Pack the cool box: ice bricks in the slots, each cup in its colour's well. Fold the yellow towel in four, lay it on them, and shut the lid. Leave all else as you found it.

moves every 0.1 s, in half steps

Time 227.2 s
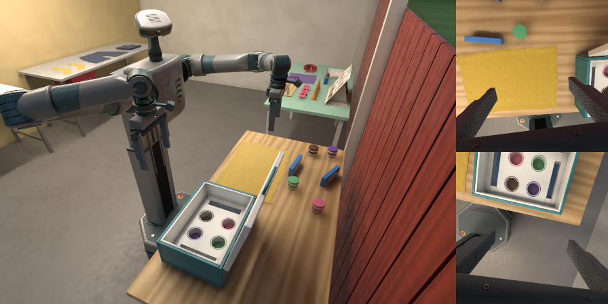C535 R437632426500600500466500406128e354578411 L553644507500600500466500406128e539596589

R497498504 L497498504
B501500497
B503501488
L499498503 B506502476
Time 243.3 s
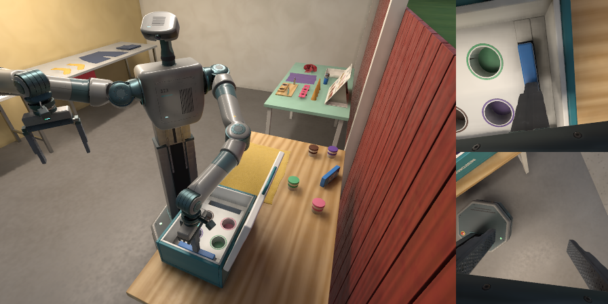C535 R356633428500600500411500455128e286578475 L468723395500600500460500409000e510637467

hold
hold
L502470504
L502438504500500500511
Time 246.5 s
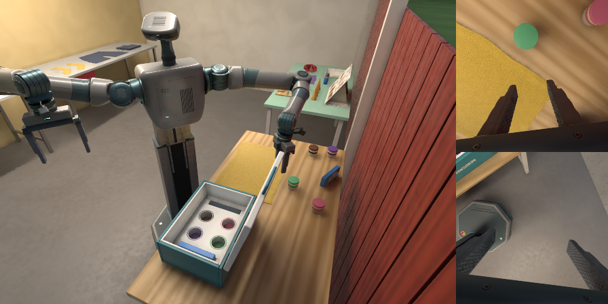C535 R356632429500600500411500455128e286578475 L567703497499600500533500406054e594619574

L633508549499480498500
L633510545499480498500
L635510539499478498500
L635510539499478498500
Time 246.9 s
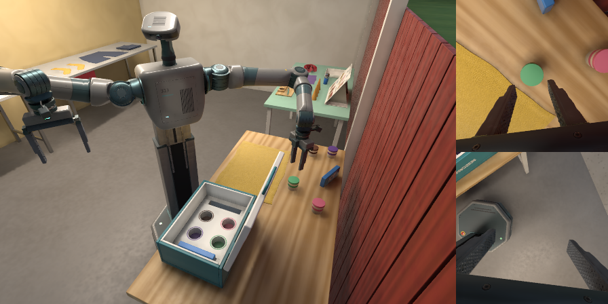C535 R356632429500600500411500455128e286578475 L590705504499600499544500410056e593618587

L635510539502478499500
L635510539501480497500e498492514
L636510538499480498500
L636510538499480498500
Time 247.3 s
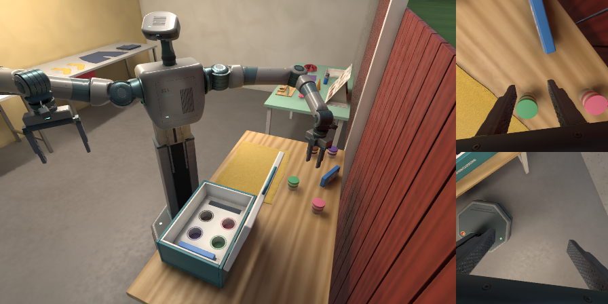C535 R356632429500600500411500455128e286578475 L613707511499600500555500416056e592617590

L635512539499480498500
L632514538499480498500
L624530535501480497500
L609548532501482497500
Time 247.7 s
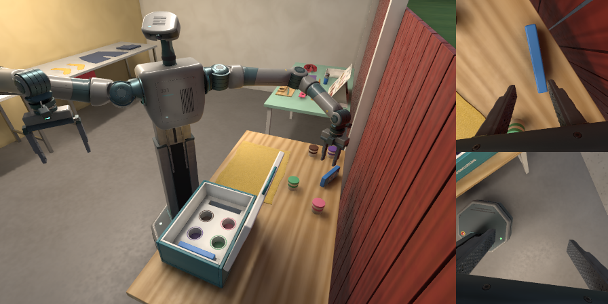C535 R356632429500600500411500455128e286578475 L635711517499600500564500423056e593618588

L572562521
L538564510
L510546502
hold
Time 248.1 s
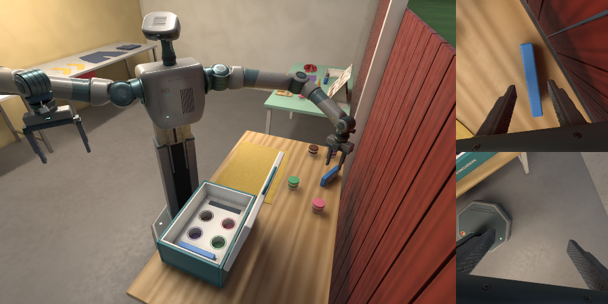C535 R357632429500600500411500455128e286578475 L642721519499600500567500426056e593622582

hold
hold
hold
hold
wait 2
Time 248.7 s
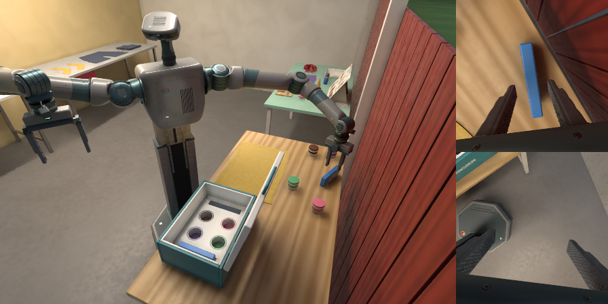C535 R357632429500600500411500455128e286578475 L642721519500600500567500426056e593623582

L496498500
L495498498
hold
hold
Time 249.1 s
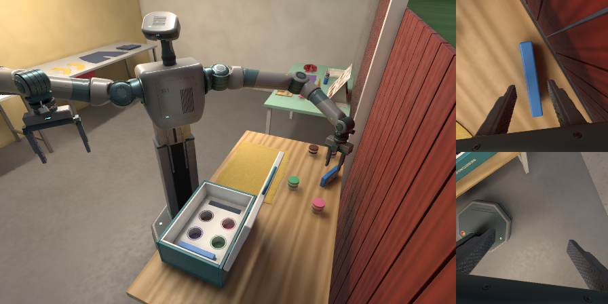C535 R356632429500600500411500455128e286578475 L642721518500600500567500426056e593623582

hold
hold
L499520503
L502542504500500500486
L502560504
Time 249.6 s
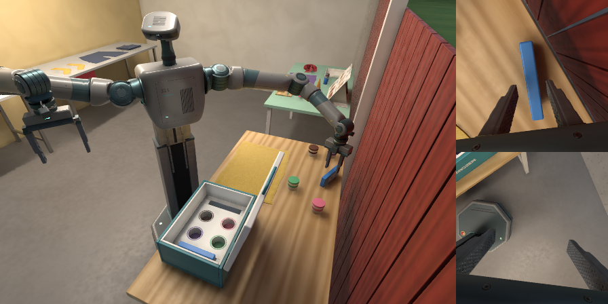C535 R356632429500600500411500455128e286578475 L642725519500600500567500426042e593624581

L504558503e499518474
L499540503e498510483
hold
L499502503
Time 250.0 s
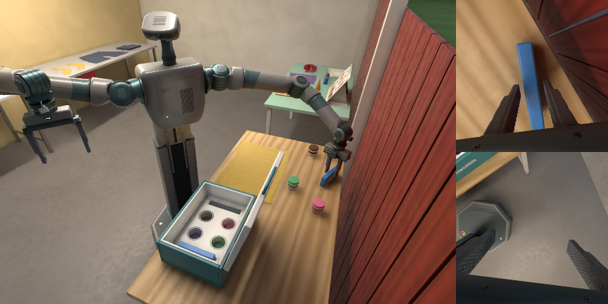C535 R357632429500600500411500455128e286578475 L642732519500600500567500426042e593626578

L499498503500500500490
hold
hold
L498500501
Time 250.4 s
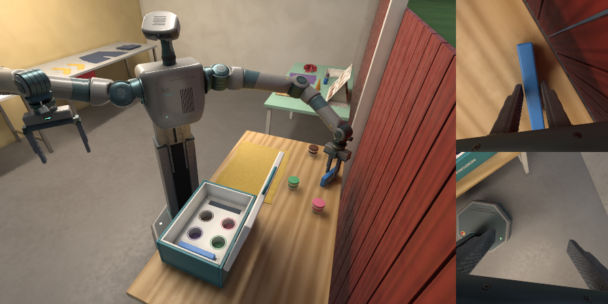C535 R356632429500600500411500455128e286578475 L642732519500600500567500426032e593627577

L498500501499500498468
L498498501
hold
hold
L498494501
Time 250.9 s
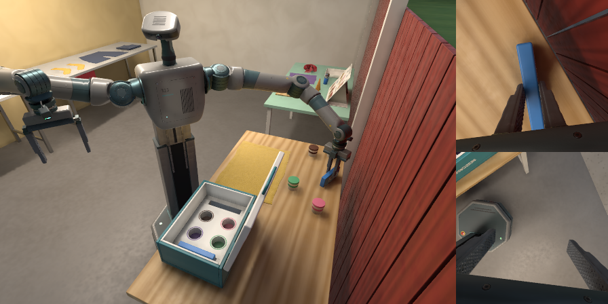C535 R357632429500600500411500455128e286578475 L642732519500600500567499426025e593627578

L498470501
L498438501
L496398500
L484374499500502500500
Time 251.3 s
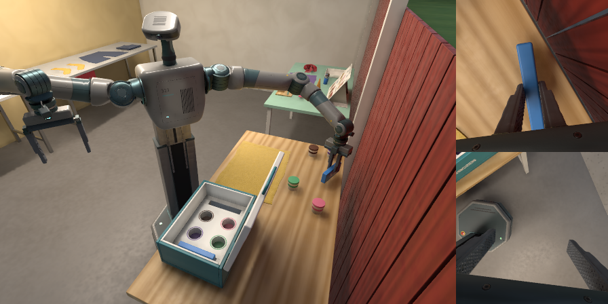C535 R357632429500600500411500455128e286578475 L642725519501600500567499426025e593623581

L458374491500508500500
L425392483501514502500
L395424475501520502500
L376452469501524502500
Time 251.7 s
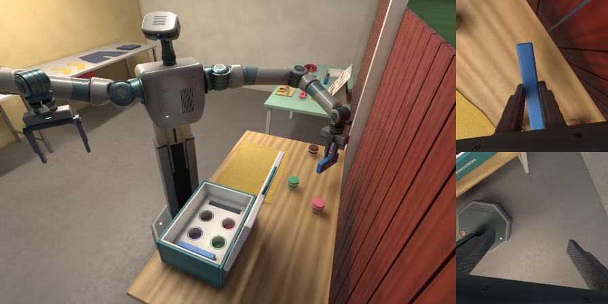C535 R356632429500600500411500455128e286578475 L630705516501600500561499420025e593617589

L364472466499528503500
L361478465499528503500
L359482466499528503500
L357482467501528502500
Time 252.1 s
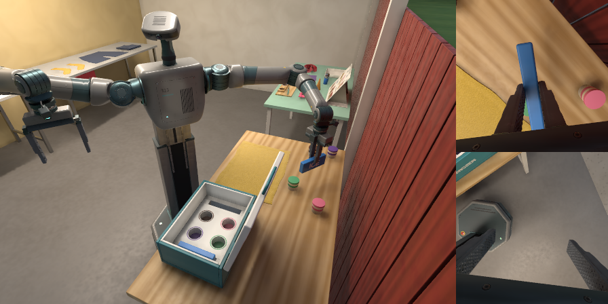C535 R356632429500600500411500455128e286578475 L607702510501600500547499412025e592616592

L357484467501528502500e506496479
L358482464499528503500
L358482464499528503500
L357482467501528502500
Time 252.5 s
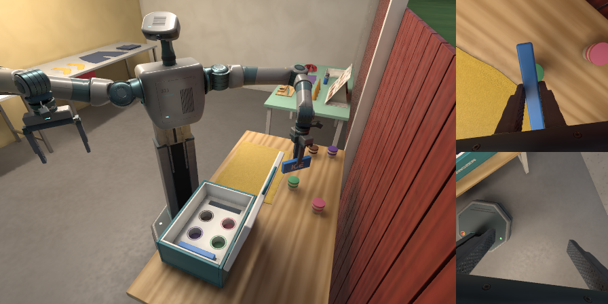C535 R356632429500600500411500455128e286578474 L584699504501600500532499405025e593615588

L357484467501530502500
L359484466501528502500
L359484466501528502500e508510416
L361484465499528503500e504506403
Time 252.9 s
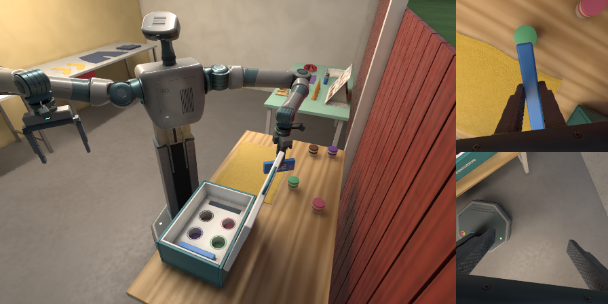C535 R356632429500600500411500455128e286578475 L561697498501600500516500401025e594617577

L361482465498528501500
L363482464500528500500
L363482460500528500500
L365484456501530502500
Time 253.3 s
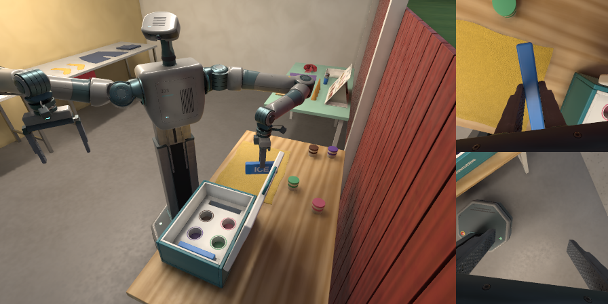C535 R356632429500600500411500455128e286578475 L538694491501600500500500400025e594619557

L366486449501530502500e468512347
L370488443501530502500e457508343
L376488433500530500500e448504343
L383490423498530501500e438504350
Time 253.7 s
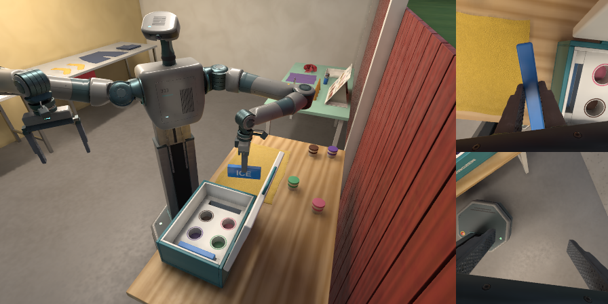C535 R356632428500600500411500455128e286578475 L516693481501600500482501402025e587621531

L395492411498528501500e428502357
L404500402498528501500
L415520399498526501500
L427544404498524501500
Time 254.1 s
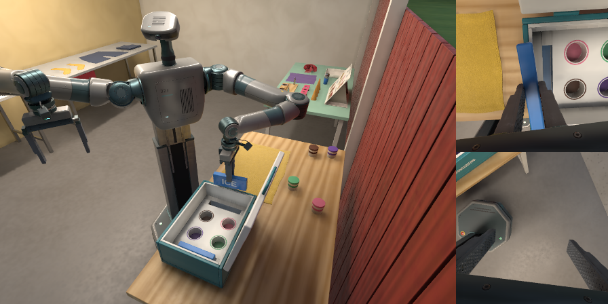C535 R356633428500600500411500455128e286578475 L500694464501600500466501406025e575622507

L448578430498518501500
L470602457498512501500
L488606484
L498588496
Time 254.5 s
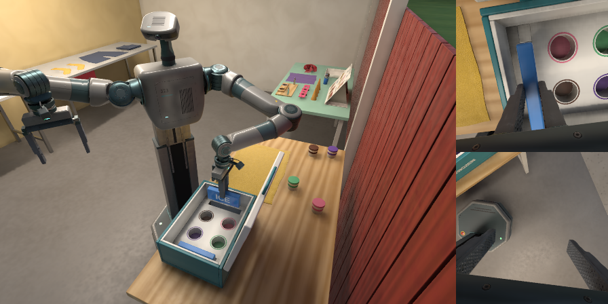C535 R356633428500600500411500455128e286578475 L494710456500600500460500408025e567632499

L504554503
hold
hold
hold
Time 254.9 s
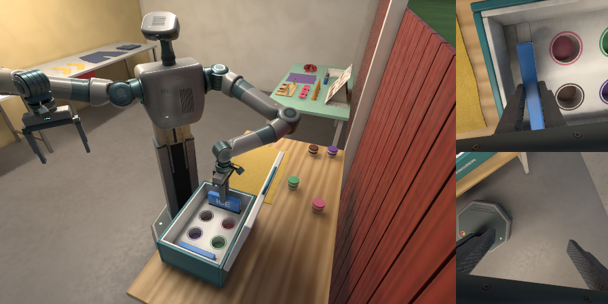C535 R356632428500600500411500455128e286578475 L494715456500600500460500408025e566636500

hold
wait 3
L503498505
hold
hold
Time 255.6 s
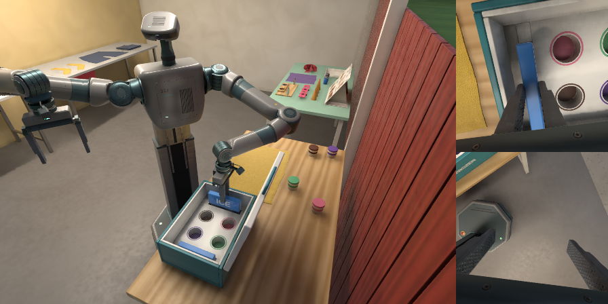C535 R356633428500600500411500455128e286578475 L495716456500600500460500408025e566636500

hold
L501496502
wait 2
L501510502
L503522501
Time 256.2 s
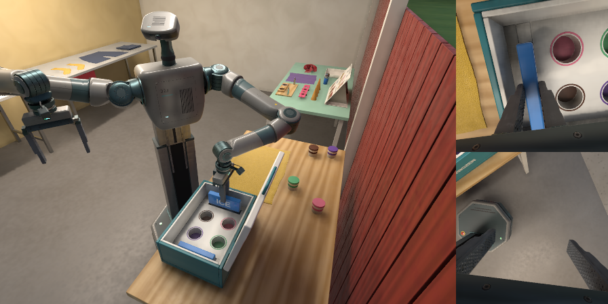C535 R356632428500600500411500455128e286578475 L495716456500600500460500408025e566636500

L503538501
L503544501
L500546504
L500542504
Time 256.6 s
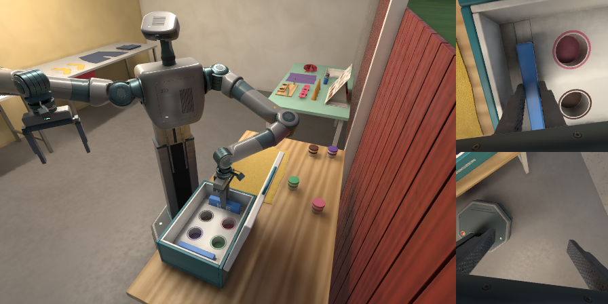C535 R356632428500600500411500455128e286578475 L495724456500600500460500408025e565640501

L499528503
hold
hold
hold
L502498504500500500510
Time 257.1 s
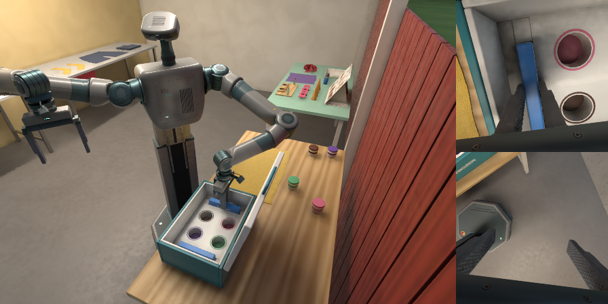C535 R356632428500600500411500455128e286578475 L495727456500600500460500408025e565643501

hold
hold
hold
L501494502
L501470502
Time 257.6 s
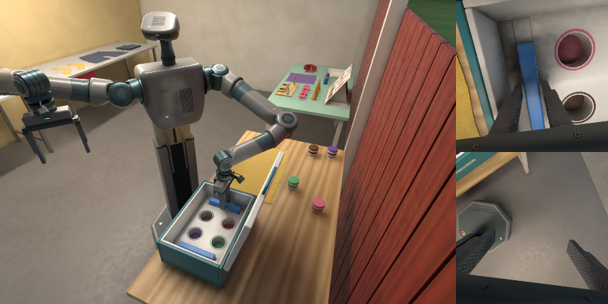C535 R356632428500600500411500455128e286578475 L495727456500600500460500408035e565643501

L501440502e509460491
L501404502
L503382505
L514382524
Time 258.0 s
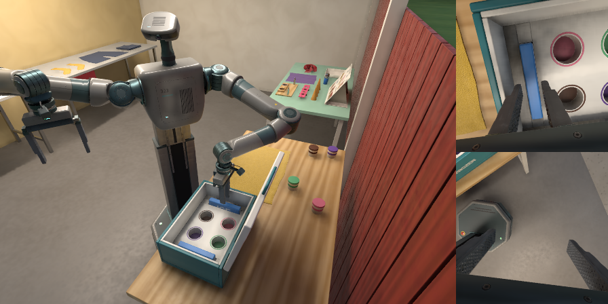C535 R356633428500600500411500455128e286578475 L495714456500600499460500408035e567634500

L531400550501500502508
L550436580
L566468604500500500514
L577490614
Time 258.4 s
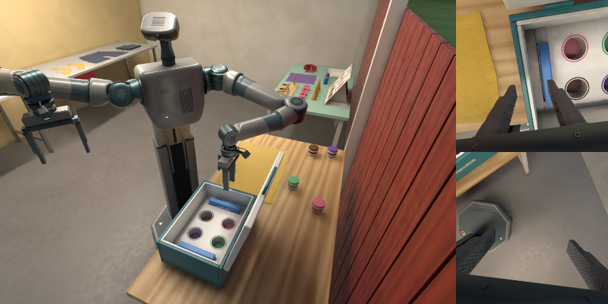C535 R356633428500600500411500455128e286578475 L502701466500600499460499408057e576627509

L584500615502500499513
L592502607e566486632
L600506596503500501510e560484642
L613508581e553480650
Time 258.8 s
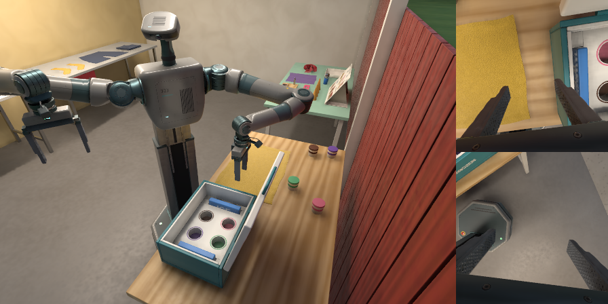C535 R356632429500600500411500455128e286578475 L517701484500600499460499408080e587625531

L621512570502500499505e545480652
L629512560e535478650
L631514550500500500503e522482641
L635516539e513482627
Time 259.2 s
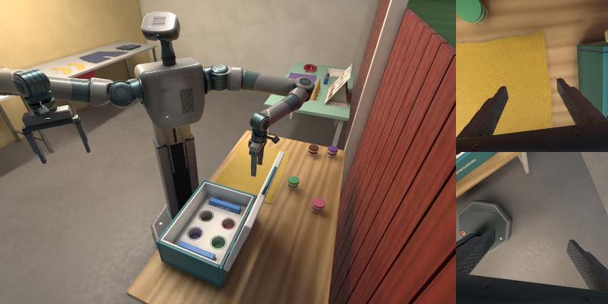C535 R356632429500600500411500455128e286578475 L537703495500600500460500409088e594621557

L636518532e505484611
L637518527e501484593
L637516525
L637518522
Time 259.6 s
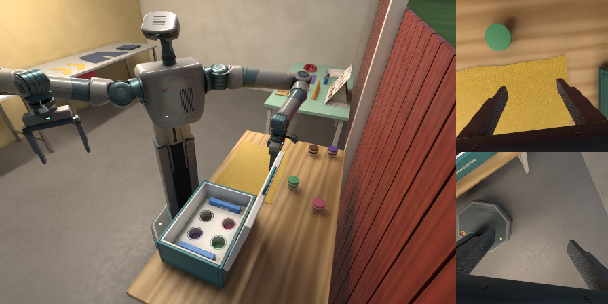C535 R356632429500600500411500455128e286578474 L560707500499600500460500408088e594619575

L637520520
L627538519
L611554517
L573566513
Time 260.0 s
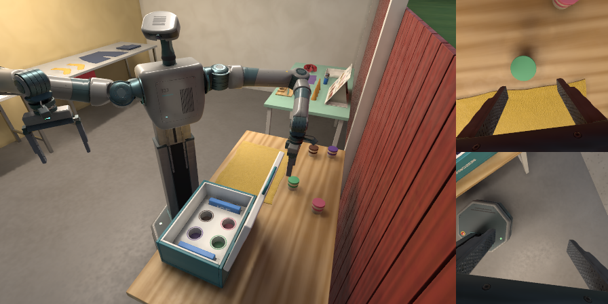C535 R356632429500600500411500455128e286578474 L582712503499600500460499408088e593619583

L537566508
L511546504
hold
hold
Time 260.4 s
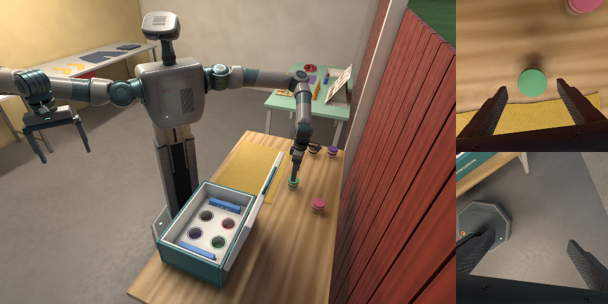C535 R356632429500600500411500455128e286578474 L587721504499600500460500408088e593621582

L496498502499500498500
hold
hold
hold
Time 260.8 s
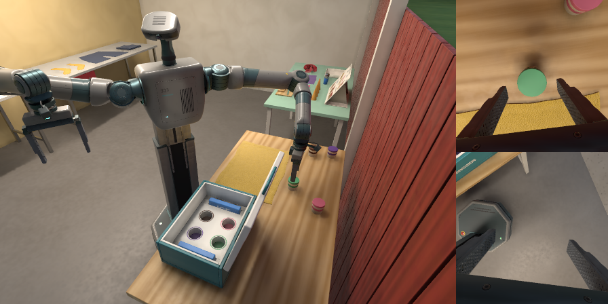C535 R356632429500600500411500455128e286578474 L587721504500600500460500408088e593621582

hold
hold
L497498499
hold
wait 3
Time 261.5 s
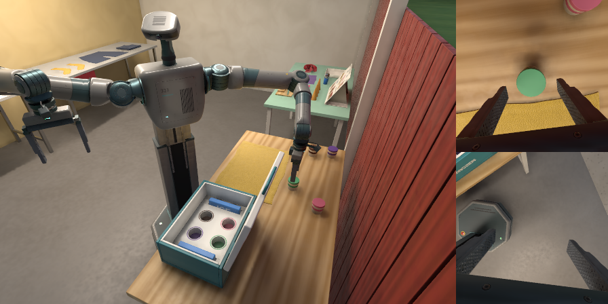C535 R356632429500600500411500455128e286578474 L587721503500600500460500408088e593621582

L501522502
L501546502500500500488
L502564504e500520473
L502562504
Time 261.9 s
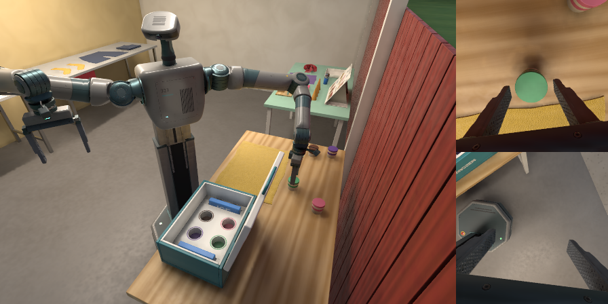C535 R356632429500600500411500455128e286578474 L587729503500600500460500408076e593624580

L502542504
L499520503
hold
L499498503499500498495
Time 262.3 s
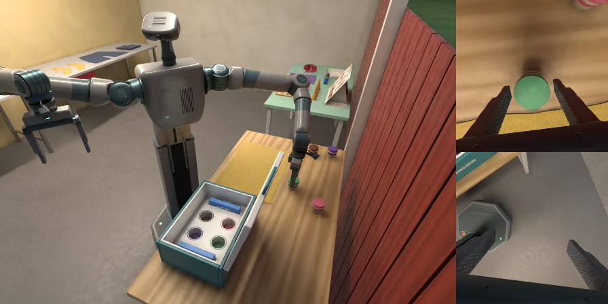C535 R356632429500600500411500455128e286578475 L587733503500600500460500408076e593625578

hold
hold
L498500501
L498500501500500500460
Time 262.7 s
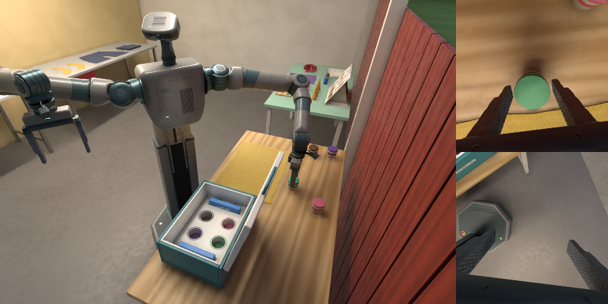C535 R356632429500600500411500455128e286578474 L587733503500600500460500408059e593625578

L498500501500500500460
L498500501500500500490
L501500502500500500490
L499494503500500500490
L499470503
L498438501
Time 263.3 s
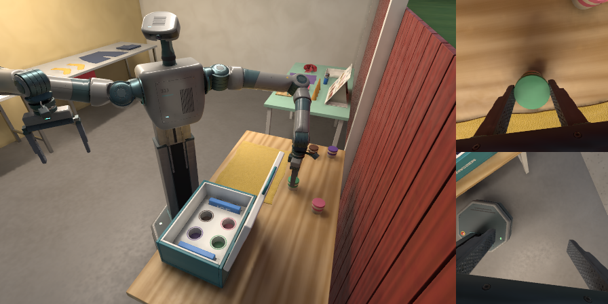C535 R356632429500600500411500455128e286578474 L587732504500600500460500408058e593625579

L496400497
L487378495
L464376486
L438388472
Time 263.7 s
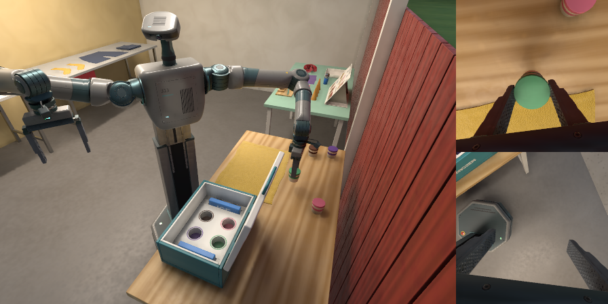C535 R356632429500600500411500455128e286578475 L585714502501600499460500408058e593619583

L410414457e507480450
L393436445
L382452440
L376460438
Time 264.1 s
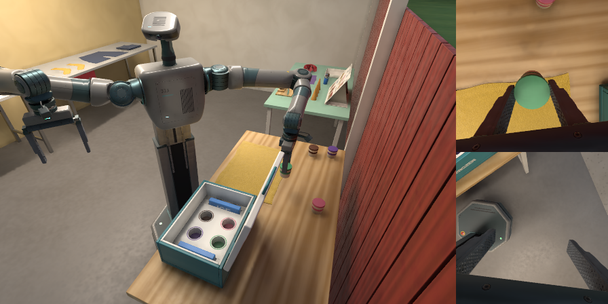C535 R356632429500600500411500455128e286578474 L569701494501600500460500408058e594617573

L377464435
L379468430e492502377
L385474423e484498366
L388476416
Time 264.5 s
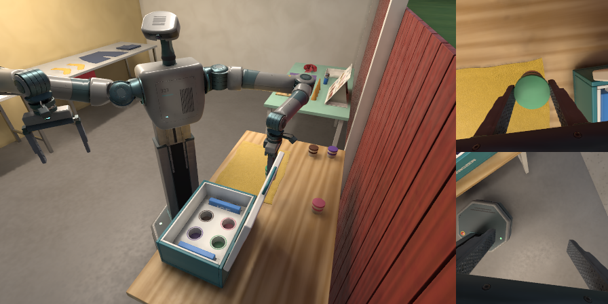C535 R356632429500600500411500455128e286578474 L549696482501600500460500408058e593617553

L392482410
L396482406
L401486401
L405488400
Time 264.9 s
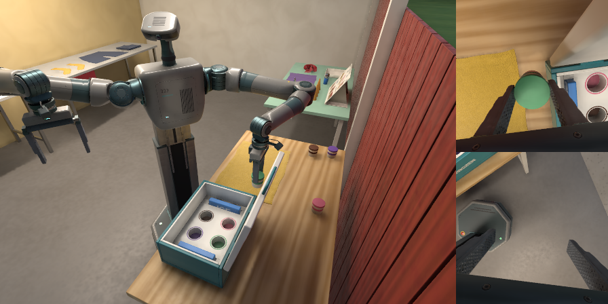C535 R356632428500600500411500455128e286578475 L531693466501600500460501408058e587618529

L407492396e434500370
L412494392e429500377
L415496388e423500382
L418498386e416502387
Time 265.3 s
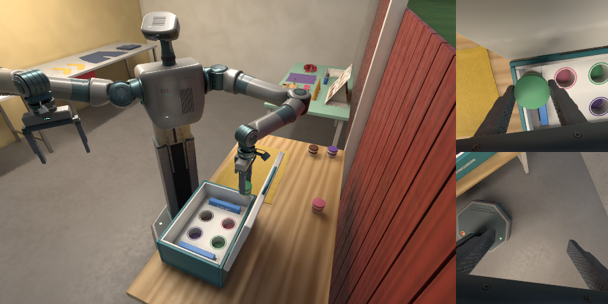C535 R356632428500600500411500455128e286578475 L516693447501600501460501408058e575618507

L419500388
L421500387
L421500387
L421506387
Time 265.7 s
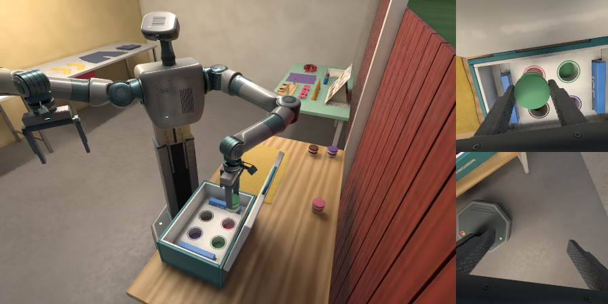C535 R356633428500600500411500455128e286578475 L504693430501600501460501408058e560618489

L424522390
L431546400
L451580426
L472604456
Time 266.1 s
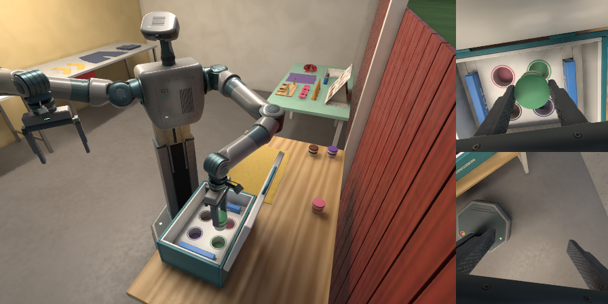C535 R356633428500600500411500455128e286578475 L490700410500600501460501408058e542623477

L489606483
L501588497
L504554503
hold
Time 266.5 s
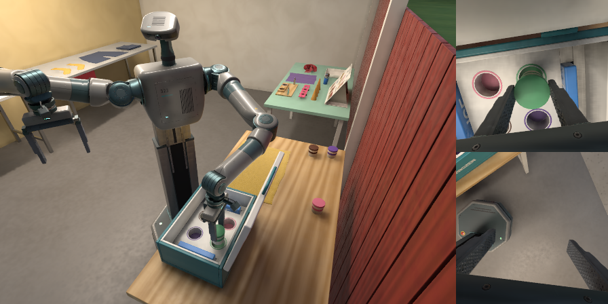C535 R356632428500600500411500455128e286578475 L489714408500600500460500408058e538632476

L501506502
hold
hold
hold
hold
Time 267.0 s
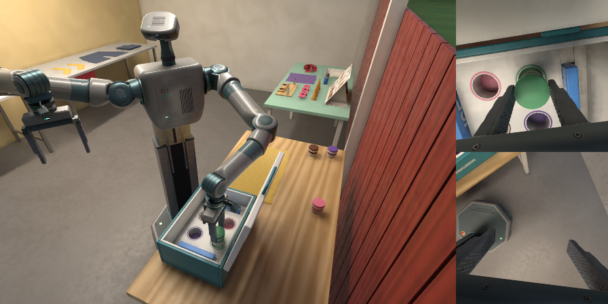C535 R356632428500600500411500455128e286578475 L489716408501600500460500408058e537632476

hold
L503496505
hold
hold
L504498503
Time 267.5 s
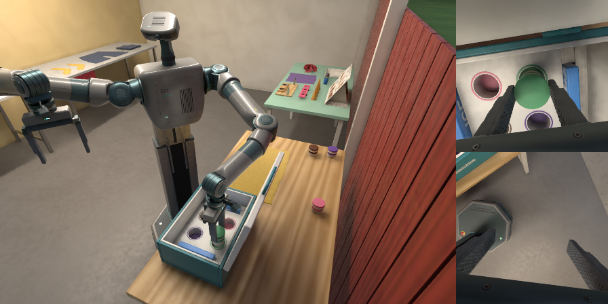C535 R356633428500600500411500455128e286578475 L489716408501600500460500408058e538632476

hold
hold
hold
L500510504
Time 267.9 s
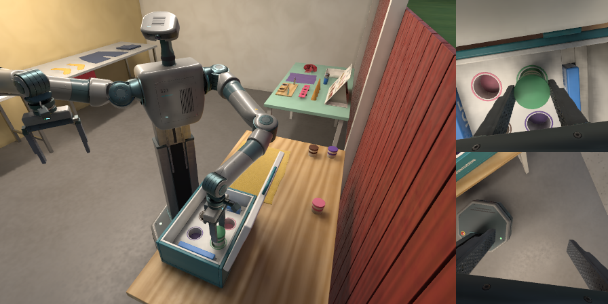C535 R356632428500600500411500455128e286578475 L489716408501600500460500408058e538632476

L498522505
L497538504
L499544503
L499546503
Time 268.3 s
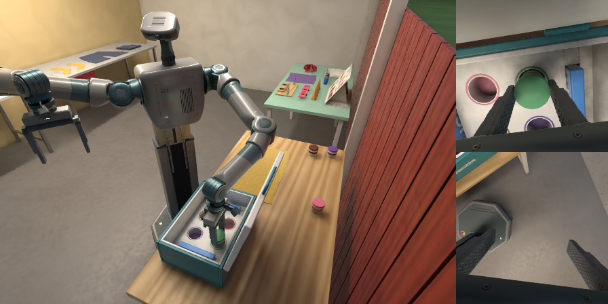C535 R356632428500600500411500455128e286578475 L489723408501600500460500408058e536635476

L501542502
L500528504
hold
hold
